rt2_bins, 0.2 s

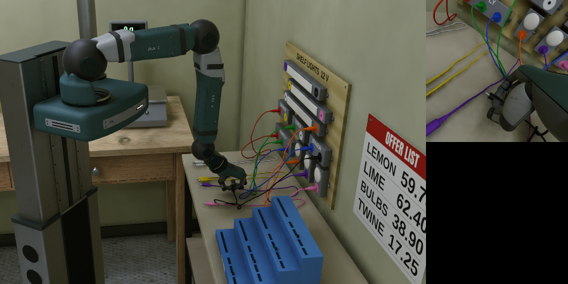R 346 380 9, -10 18 -98, 82 58 2, 0, tips 17 35 106, 19 55 108, 6 44 66. Base. Camera 879 -1002 854, -37 83 -41, 91 41 2

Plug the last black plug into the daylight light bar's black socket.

0 118 122 129 155 144 97 255 128 128 128 128 128 128 128 128 127 128 128 128
